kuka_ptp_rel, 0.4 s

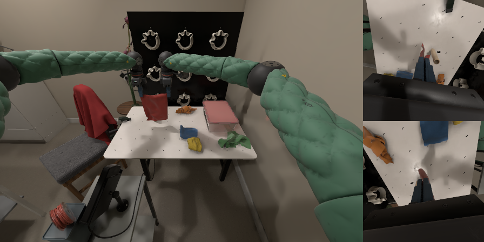R joints 98 8 -96 64 -81 89 144, 934 116 262, 0 0 -100, -100 -3 0, 2. L joints 108 39 -111 80 -75 83 129, 928 294 262, 0 -1 -100, 100 4 0, 2. Torso joints 643. Base. Head 2 36. Camera 155 7 637, 80 3 -60, 4 -100 0

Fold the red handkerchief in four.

R: PTP_REL {A1 -0.01, A2 0.07, A3 0.00, A4 0.03, A5 0.01, A6 -0.03, A7 -0.04}
R: GRIP(0.1)
L: PTP_REL {A1 -0.04, A2 -0.19, A3 0.02, A4 -0.14, A5 0.01, A6 0.02, A7 0.04}
L: GRIP(3.0)
